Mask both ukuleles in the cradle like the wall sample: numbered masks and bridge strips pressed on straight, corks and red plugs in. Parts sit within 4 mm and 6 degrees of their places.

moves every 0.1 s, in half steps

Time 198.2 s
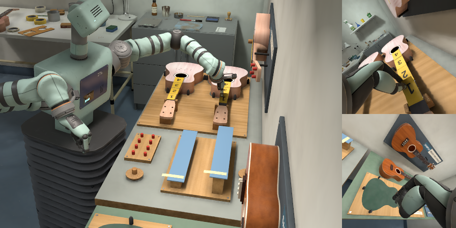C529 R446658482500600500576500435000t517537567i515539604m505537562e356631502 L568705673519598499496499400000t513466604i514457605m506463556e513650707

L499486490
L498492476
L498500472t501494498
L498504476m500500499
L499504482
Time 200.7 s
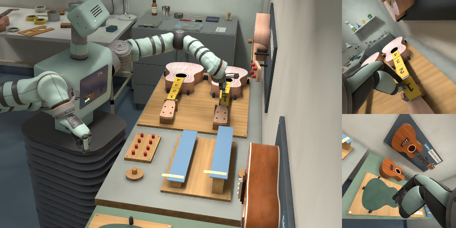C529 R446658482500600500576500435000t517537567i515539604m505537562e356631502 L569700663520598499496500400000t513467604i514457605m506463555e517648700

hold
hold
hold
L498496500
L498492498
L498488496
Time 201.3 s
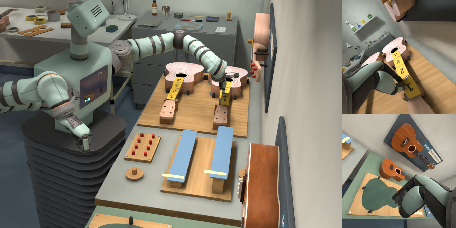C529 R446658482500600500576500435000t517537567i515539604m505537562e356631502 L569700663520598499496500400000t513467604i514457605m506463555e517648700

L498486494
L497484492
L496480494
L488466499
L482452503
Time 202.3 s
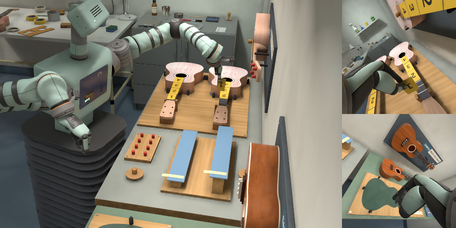C529 R446658482500600500576500435000t517537567i515539604m505537562e356631502 L563682663520598499496499400000t513467604i514458605m506463555e513635702

hold
hold
hold
L498496502500504494500
L496496502499508488500
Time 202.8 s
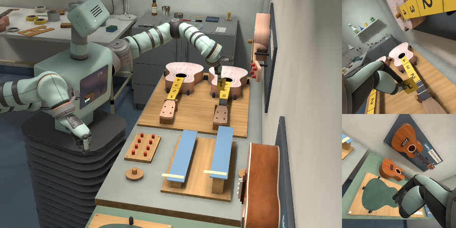C529 R446658482500600500576500435000t517537567i515539604m505537562e356631502 L563681663521598498494500400000t513467604i514458605m506462554e513635703

L496496502498514480500
L494494502498520474500
L494494502500520472500
L494494502500520472500
L496496502498522472500
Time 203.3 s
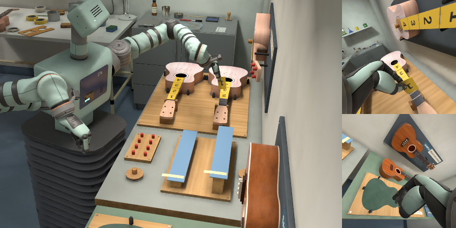C529 R446658482500600500576500435000t517537567i515539604m505537562e356631502 L562680663545589491476502403000t513467604i514458605m506462554e508639711

L496496502498522470500
L496496504500522470500i501507497m500500499
L496494504500522472500
L494494502500522472500
L496496502498522470500
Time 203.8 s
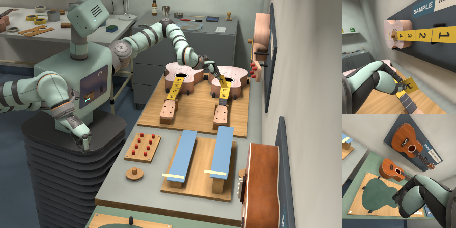C529 R446658482500600500576500435000t517537567i515539604m505537562e356631502 L562679663564574479458511410000t513467604i514458605m506462553e501640719

L496496504498522470500
L496494504500522470500
L496494504500520470500
L498496502498520472500
L498496502498518478500
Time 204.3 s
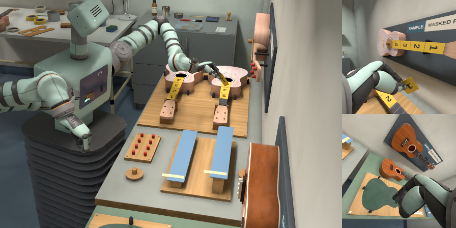C529 R446658482500600500576500435000t517537567i515539604m505537562e356631502 L562678663575555464445522420000t513467604i514458605m506462553e493638725

L496496502501512484500
L498496502499506492500
hold
hold
hold
L505488488488506495500t501494498i501505498
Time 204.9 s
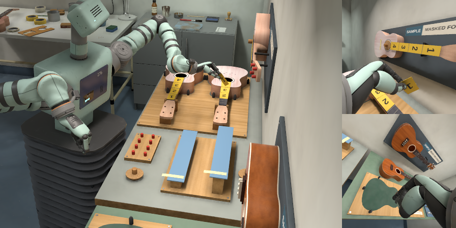C529 R446658482500600500576500435000t517537567i515539604m505537562e356631501 L562678664576551460443525422000t513467604i514458605m506462553e491637727

L514478473475512490500t501496499m500500501
L515474469469516490500i501504499m500500502
L513472469471518490500m500501502
L512472469473518492500m500501502
L510474469473518492500t500497499i500504499
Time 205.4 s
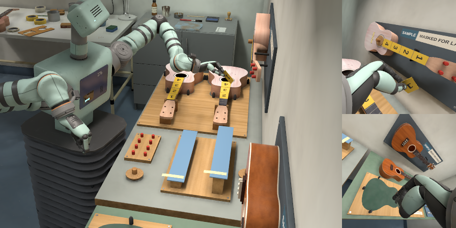C529 R446658482500600500576500435000t517537567i515539604m505537562e356631502 L566671654573532439433511426000t513467605i515458605m506463555e491637726

L506474469473520494500i500503499m500500501
L504474470475520494500i500502499m500500501
L502474470476522496500
L501472468476526498500m500500501
L499472466478526498500t501496499
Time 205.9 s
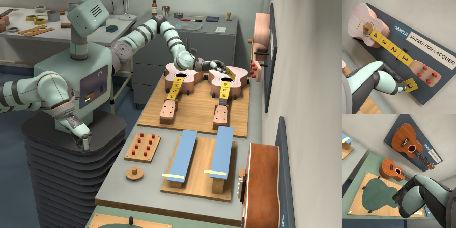C529 R446658482500600500576500435000t517537567i515539604m505537562e356631502 L568665646561514422421498438000t513468605i514459605m506463557e491637726

L495474464480528500500m500500501
L493476466480530502500
L489478469482530501500
L487480469486530505500
L485484469489532507500
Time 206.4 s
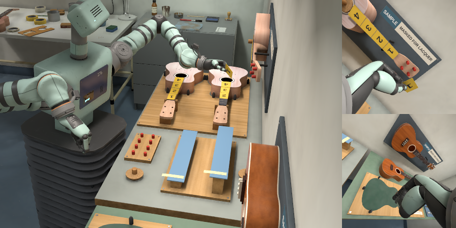C529 R446658482500600500576500435000t517537567i515539604m505537562e356631502 L565658634535499406407487465000t513469605i514459605m506463558e491637726

L484488473491532509500
L482494475495530512500
L480500480499530514500
L478504482503530516500
L481512488508528519500
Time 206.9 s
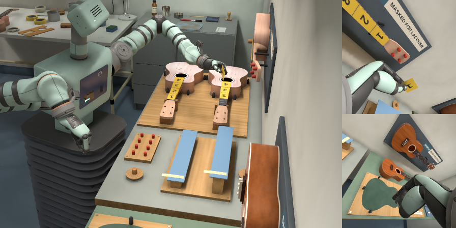C529 R446658482500600500576500435000t517537567i515539604m505537562e356631502 L560658627507498400404474494000t513469605i514459605m506463558e491637726

L481516493510524521500
L482520499514520523500
L484524505516518523500
L489526511518514523500
L491530517522510524500
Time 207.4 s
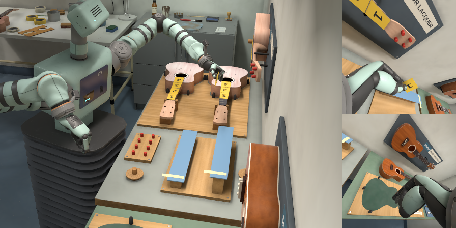C529 R446658482500600500576500435000t517537567i515539604m505537562e356631502 L555665627488510401411454506000t513469605i514459605m506463558e491635726

L494530523524506524500
L498532528524502524500
L500530530524498524500
L501530534526496522500
L503528538526492522500
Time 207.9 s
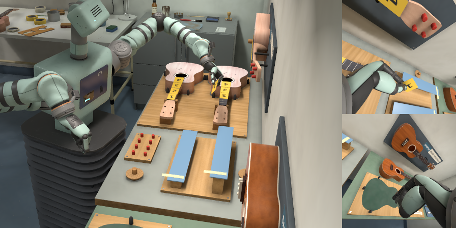C529 R446658482500600500576500435000t517537567i515539604m505537562e356631502 L555674634483527405423436496000t513469605i514459605m506463558e491634725

L505526542526488522500
L506524544526486520500
L506520544524484520500
L506518544522484518500
L506516544521484516500
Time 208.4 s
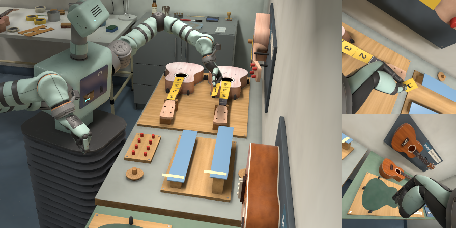C529 R446658482500600500576500435000t517537567i515539604m505537562e356631502 L557682646487545412439426472000t513469605i514459605m506463558e491634725

L506514544521482514500
L508510546521478514500
L506508546521476514500t501495499i500499500
L506508548521476514500
L506506550521474512500
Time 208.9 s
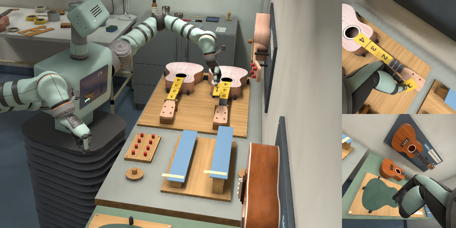C529 R446658482500600500576500435000t517537567i515539604m505537562e356631502 L560687660497562421460427444000t513468605i514459605m506463558e491634725

L504504550521472512500
L504502548519474510500
L504500544517474509500
L502498544517472509500
L500498544517472509500
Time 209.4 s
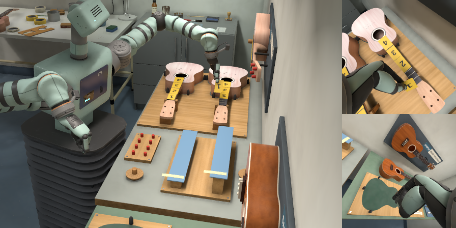C529 R446658482500600500576500435000t517537567i515539604m505537562e356631502 L562688673509574434484435425000t513468605i514459605m506463558e491633725

L500496544515472507500
L499494540515472507500
L498494524510482505500
L499496508
hold
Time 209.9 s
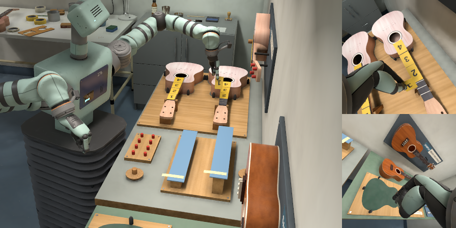C529 R446658482500600500576500435000t517537567i515539604m505537562e356631502 L562688682517581444502443418000t513468605i514459605m506463558e492633725

L498498500
hold
hold
L501502492
L505508484502500500500
L510516471506500500500
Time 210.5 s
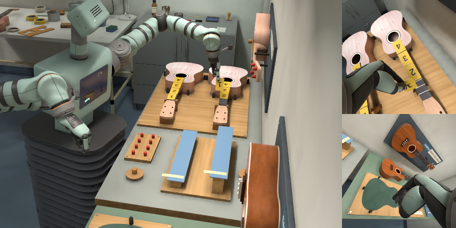C529 R446658482500600500576500435000t517537567i515539604m505537562e356631502 L563690679517582445502444417000t513468605i514459605m506463558e493634724

L513522461508500499500
L515524457508500501500
L513524459508500501500
L509518467506500500500
L506510479504500500500
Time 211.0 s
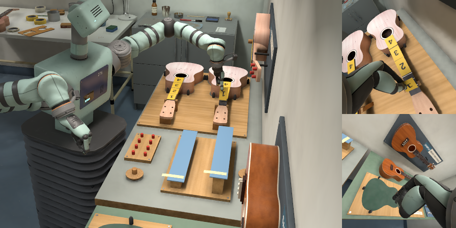C529 R446658482500600500576500435000t517537567i515539604m505537562e356631502 L567696669516586451503450413000t513468605i514458605m506463558e503639717

L501502492
L498498498
hold
hold
L498502498496500500500
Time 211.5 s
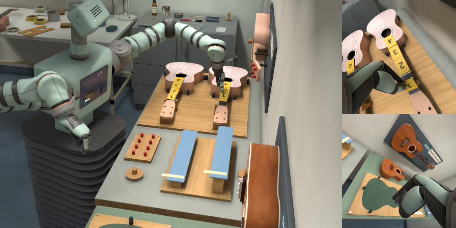C529 R446658482500600500576500435000t517537567i515539604m505537562e356631502 L567697668516586451503450413000t513468605i514458605m506463558e504639716

L498508494492498501500
L498510494490498501500
L496508494490498501500
L496504498
L498500500498500500500
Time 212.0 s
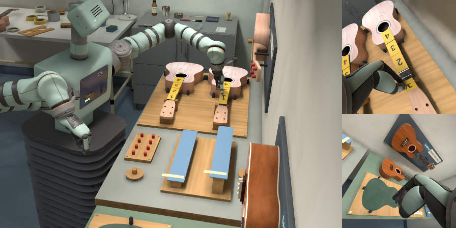C529 R446658482500600500576500435000t517537567i515539604m505537562e356631502 L567700666516582446504444417000t513468605i514458605m506463558e504640717

hold
hold
L498504506504500500500
L499512510512500499500
L501518512520500496500
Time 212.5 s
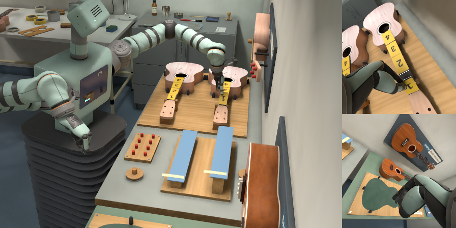C529 R446658482500600500576500435000t517537567i515539604m505537562e356631502 L567702668516585451504449414000t513467605i514458605m506463558e504641716

L501518510528500494500
L498516504532500493500
L498510500532500493500
L498506498526500496500
L498502498518500497500
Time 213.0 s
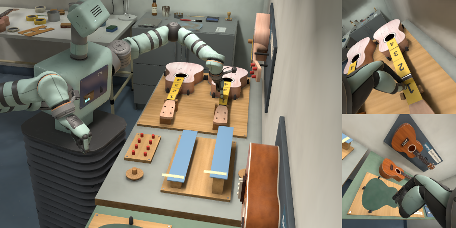C529 R446658482500600500576500435000t517537567i515539604m505537562e356631502 L568706669521594474502473404000t513467605i514458605m506463558e509642711

L498500500510500497500
hold
hold
L498500500506500500500
L498502498514500499500
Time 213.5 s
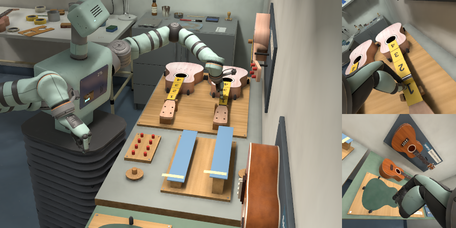C529 R446658482500600500576500435000t517537567i515539604m505537562e356631502 L568707669522595480502479402000t513467605i514458605m506463558e510642709

L498506496524500496500
L498508494530500494500
L498506494534500493500t501495498
L496504494534500493500e524488452
L498504496526500496500
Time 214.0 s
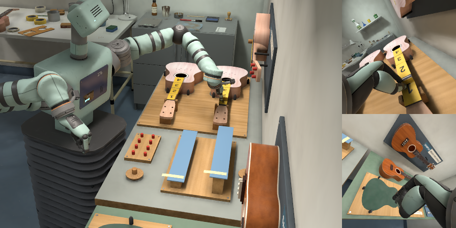C529 R446658482500600500576500435000t517537567i515539604m505537562e356631502 L567708668527596507501507400000t513467604i514458605m506463558e516641699

L498506498518498497500
L498504502510500497500e508494479
hold
hold
hold
L500506504
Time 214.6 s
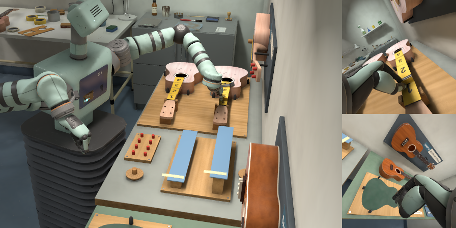C529 R446658481500600500576500435000t517537567i515539604m505537562e356631502 L567708668529595513501513401000t514466604i514457605m506463558e518639695

hold
Lt500497499i500502499
hold
hold
hold
Lt500499500i500499500
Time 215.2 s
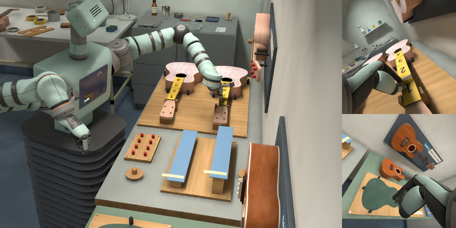C529 R446658481500600500576500435000t517537567i515539604m505537562e356631502 L567708668529595513501513401000t514466604i514458605m506463558e518640694

Lt500499500
Lt500499500i500498501
hold
Li500497501
hold
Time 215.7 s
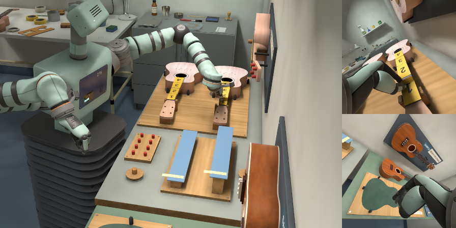C529 R446658481500600500576500435000t517537567i515539604m505537562e356631502 L567708668529595513501513401000t514466604i514456606m506463558e518640694

Li500497501
Lt500501500
hold
hold
L498506504i499484502e503496492
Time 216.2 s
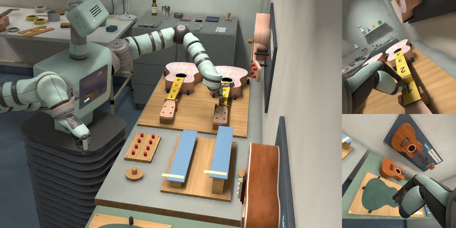C529 R446658481500600500576500435000t517537567i515539604m505537562e356631502 L567708668529595513501513401000t514466604i514453607m506463558e518640694

L498506502i499484502e503494490
L498508502i499484501e503498492
L498506504i498484500e503498492
Li498484499
Li498485498
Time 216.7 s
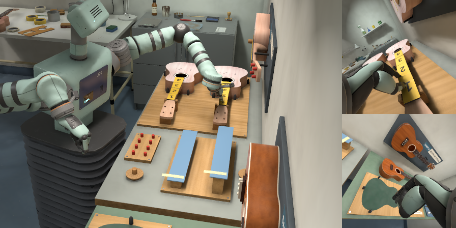C529 R446658481501600500576500435000t517537567i515539604m505537562e356632502 L567709668529595513501513401004t514464603i513431608m506463558e518637693

Li499486497
Li500491498
hold
hold
hold
L500496506
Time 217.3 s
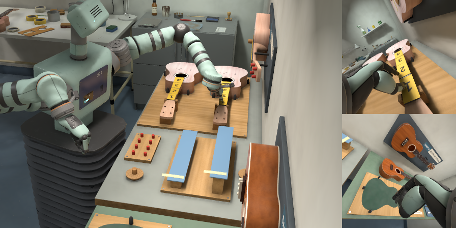C529 R446658481500600500576500435000t517537567i515539604m505537562e356632502 L567709667529595513501513401010t514464603i512421607m506463558e518637693

L501490508500498502500
L505488508503500508500i500496499
L507490509503502516500i503495499
L511492511508500523500i504495499
L515494515510500529500i504496499
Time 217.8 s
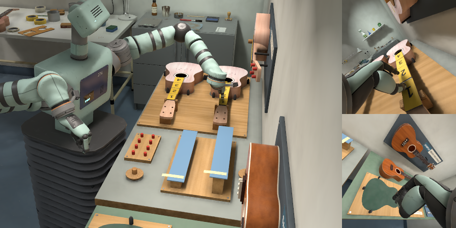C529 R446658482500600500576500435000t517537567i515539604m505537562e356632502 L569707670518597516500517401013t514467604i514418606m506463558e519636690

L513494513508502527500
L509496509506502520500i502496499
L504506506505500510500
L500516502
L502512500
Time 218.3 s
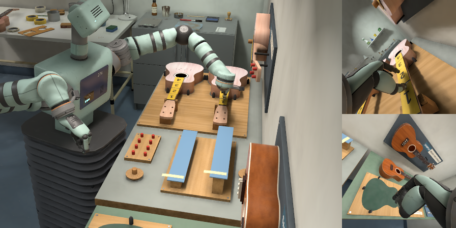C529 R446658482500600500576500435000t517537567i515539604m505537562e356632502 L571708672503598522496522402014t514467604i517416606m506463558e521637685

L504504498
L511504491
L514502481
L506502469
L495500460
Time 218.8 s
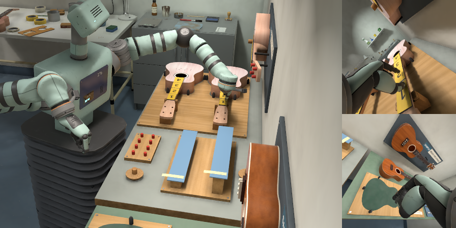C529 R446658482500600500576500435000t517537567i515539604m505537562e356632502 L573709667503598522496522402010t513462602i517415606m506463558e522639680

L491500461
L487500467
L480500480
L475498492
L478490506
